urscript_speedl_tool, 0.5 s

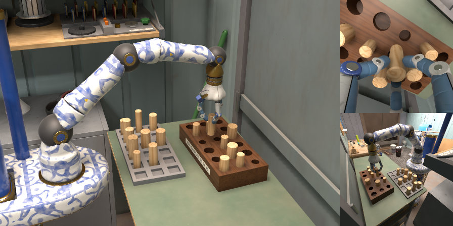R 158 814 1464, -2 100 -1, -34 0 94, 22, tips 0 -20 146, 17 10 146, -17 9 146. Base. Camera 989, 0 48 88, 100 0 0

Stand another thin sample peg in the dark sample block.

speedl(in_tool([-0.057, 0.010, 0.033, 0.00, 0.00, 0.00]), a=5)
rq_move(241)
set_thumb([0.000, 0.000, 0.000])
set_index([0.000, 0.000, 0.000])
set_middle([0.000, 0.000, 0.000])
set_base([0.000, 0.000, 0.000])
